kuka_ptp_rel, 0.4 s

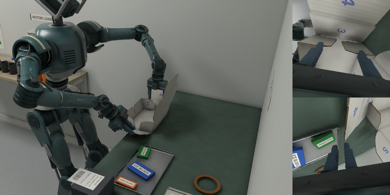R joints 82 49 -110 112 43 -34 80, 492 -114 907, 50 43 -75, -24 90 36, 14. L joints 91 53 -113 100 86 -68 -44, 451 278 888, -1 0 -100, 100 -2 -1, 79. Torso joints 443. Base. Camera 984 -1062 1592, -37 82 -44, 91 42 3

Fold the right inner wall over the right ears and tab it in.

R: PTP_REL {A1 -5.37, A2 -2.15, A3 0.08, A4 -3.95, A5 -7.72, A6 2.66, A7 4.32}
L: PTP_REL {A1 -0.16, A2 -0.10, A3 -0.06, A4 -0.10, A5 -0.10, A6 0.17, A7 0.04}
L: GRIP(79.5)
SET_torso({t1 1.5})
